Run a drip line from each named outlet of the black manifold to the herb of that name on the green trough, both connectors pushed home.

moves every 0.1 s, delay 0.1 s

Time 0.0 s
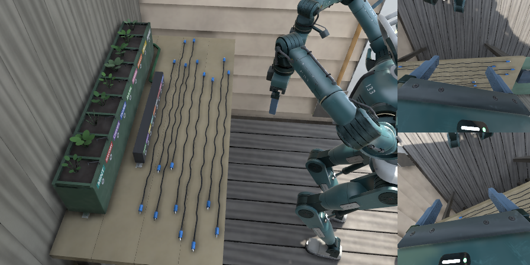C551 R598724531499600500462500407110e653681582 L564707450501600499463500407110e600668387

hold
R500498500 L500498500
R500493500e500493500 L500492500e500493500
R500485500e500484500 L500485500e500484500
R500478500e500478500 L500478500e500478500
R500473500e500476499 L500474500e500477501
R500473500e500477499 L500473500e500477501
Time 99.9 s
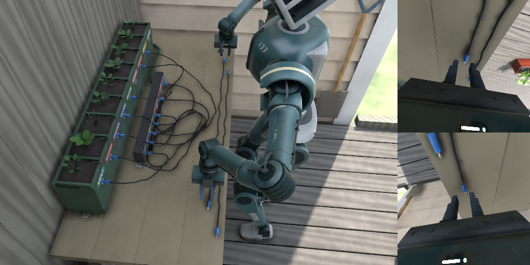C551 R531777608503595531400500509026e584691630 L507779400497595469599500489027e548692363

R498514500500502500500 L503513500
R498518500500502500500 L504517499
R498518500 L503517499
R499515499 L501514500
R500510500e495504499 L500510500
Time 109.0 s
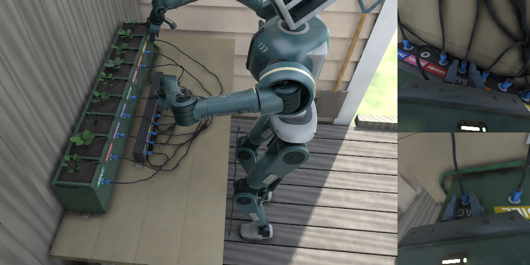C551 R440756611473594520490518402026e527688611 L457783518475592529490527404027e490703436

R521483495499506501500 L516478480499496502500
R532483494497510501500 L523476470498493502500
R541490494496514501500 L525478461497491501500
R546498493495516500500 L524483454496490499500
R547506493493518498500e530498516 L521489448495490497500
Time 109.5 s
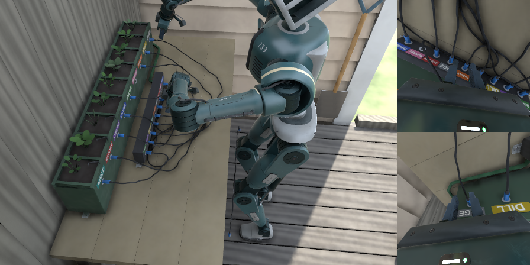C551 R454749608474594521474514404026e538684619 L467772504469592523500524403027e490695424

R547512493492518498500 L519494445495489496500
R546515494492518498500 L517495444495489496500
R546518494491518498500 L517496445496490496500e518490460
R545517493491518499500 L516496444496490496500
R545517493491517500500 L516497444496490496500
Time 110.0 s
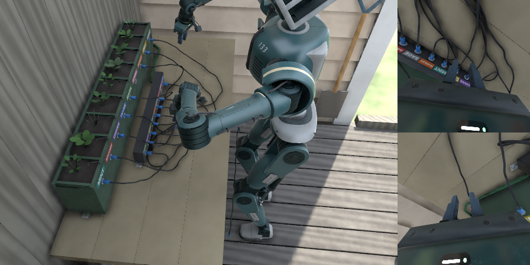C551 R478756605482597514445502416026e554685626 L476768476472595510519516403027e497689403

R545517493491517500500 L514497444497489495500
R544517493491517501500 L512498445498489495500
R541516493492516501500 L509499445499488496500
R536513494493514501500 L506500445501488497500
R526509495495511501500 L504500446502487497500e547498465
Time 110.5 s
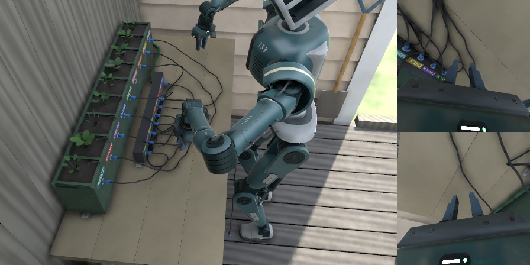C551 R501765602483599504423490437026e574689630 L483767448478597502539511409027e514687381

R516506497497507501500 L504500446502487497500e547499470
R508503499 L504500446502487498500
L504501447502487498500
L503501449502488498500
L502500455502489498500
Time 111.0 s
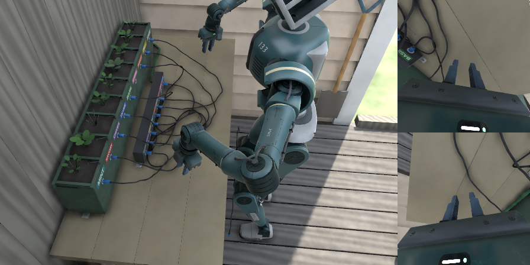C551 R507767601482598502418487444026e582690630 L485767420481598502560513421027e539688366

L502500466501492499500
L502500480501495499500
L501500490500497499500
hold
L500500499
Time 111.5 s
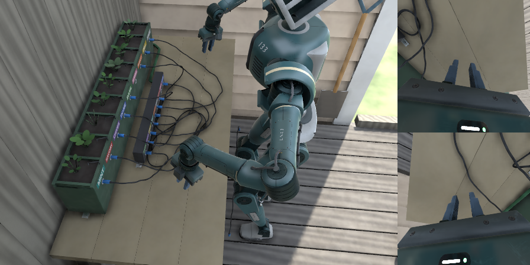C551 R507767601483598502418487444026e582690630 L486767407483599502568513428027e552689363

hold
hold
hold
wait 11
Le501503500
hold
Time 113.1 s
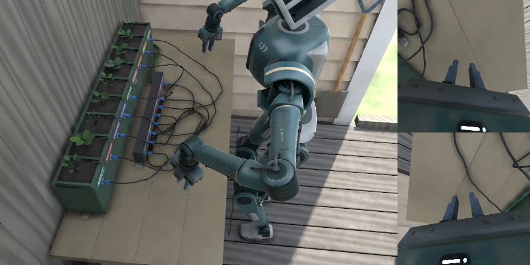C551 R507767601483598502418487444026e582690630 L486767407483599502568513428027e551689363

R500500500
hold
hold
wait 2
Le499498501
Le499498501
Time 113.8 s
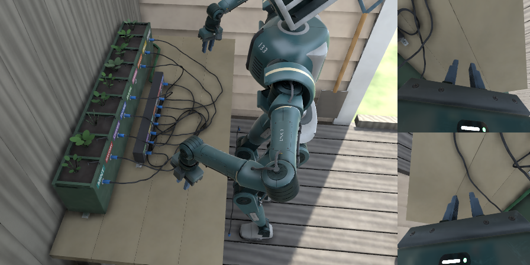C551 R507767601483598502418487444026e582690630 L486767407483599502568513428027e552690363

Le500499501
Le500501500
Le500500500
Le501500500
Le500500500
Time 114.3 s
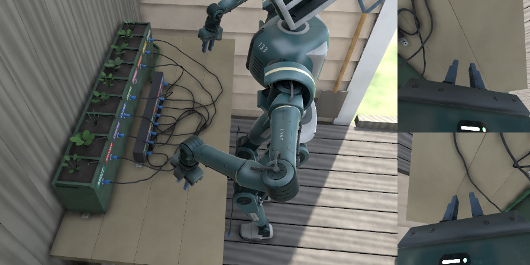C551 R507767601483598502418487444026e582690630 L486767407483599502568513428027e552690363

Le500500500
Le509528500
Le513541501
Le518557504
Le504511500
Re500500500 Le507521500
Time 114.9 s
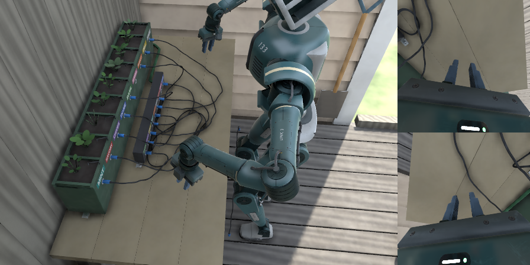C551 R507767601483598502418487444026e582690630 L486767407483599502568513428027e552690363

Re499495500 Le505516500
Re497489500 Le507519501
Re496490500 Le506519501
Re497491500 Le519567509
hold
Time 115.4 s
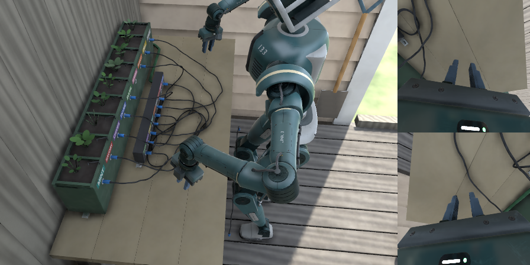C551 R507767601483598502418487444026e583692630 L485767408483599502568513428027e552692363

hold
hold
hold
hold
hold
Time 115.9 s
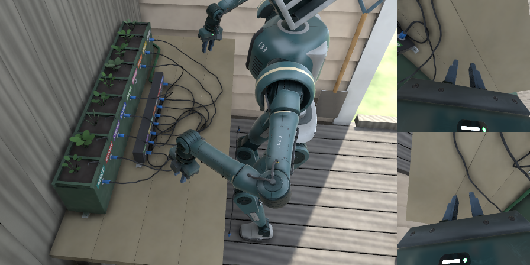C551 R507767601483598502418487444026e582690630 L483766413483598503563514424027e551704364

hold
hold
hold
hold
hold
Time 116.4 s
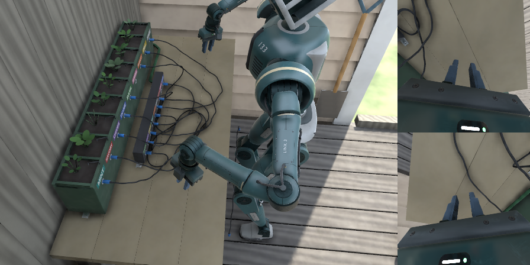C551 R507767601483598502418487444026e582690630 L486767407483599502568513428027e557709365

hold
hold
hold
hold
R499500500e499501500
Re499501500
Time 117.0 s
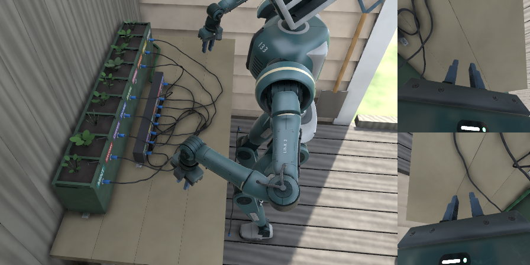C551 R507767601483598502418487444026e582690630 L486767407483599502568513428027e557709365

Re499501500
Re500500500
R500500499e500500500
Re499500500
Re507524498
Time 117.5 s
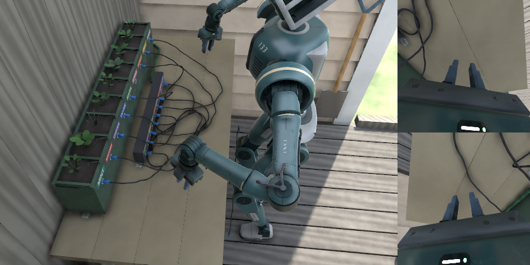C551 R507767601483598502418487444026e582690630 L486767407483599502568513428027e557709365

Re512537496
R501501501e517552493
R503500504500502500500e523566488
Re529578482
Re533585476
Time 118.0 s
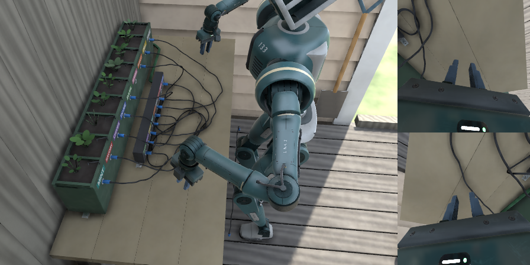C551 R504766597482598501422486439026e579696630 L486767407483599502568513428027e557709365

Re535585471
Re529573469
L500500500
Re503515491
hold
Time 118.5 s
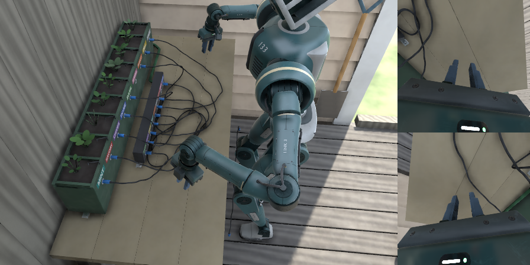C551 R507767601483599501418486445026e588725620 L486767407483599502568513428027e557709365

hold
hold
R502500501499501500500 L503500499501499500500
R506501501498503499500 L506501498502498499500
R516503501496506498500 L515503496503495497500
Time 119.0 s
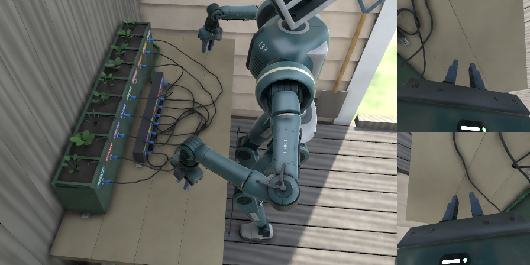C551 R507767601483599501418486445026e588726620 L486767407483599502568513428027e558709365

R524504501494509496500 L523505493506491495500
R532506502491512495500 L532507490508488493500
R537507503489513495500e533512483 L536508488510486492500
R539508503488514495500e536515478 L537507488510485492500
R540508503488515495500e536514475 L538507488511485493500
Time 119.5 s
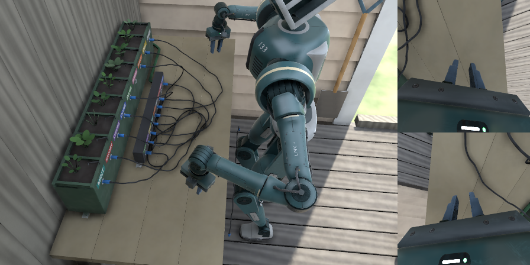C551 R520769602489599491409486461026e600728615 L498770403491599511580514442027e572716367

R539507503488515496500 L538507488511485494500
R539507502488515497500 L538508488511485494500
R539507501488514497500 L538508490511486494500
R538508500489512497500 L538508492510488495500
R539509497490510497500 L539509494509490495500
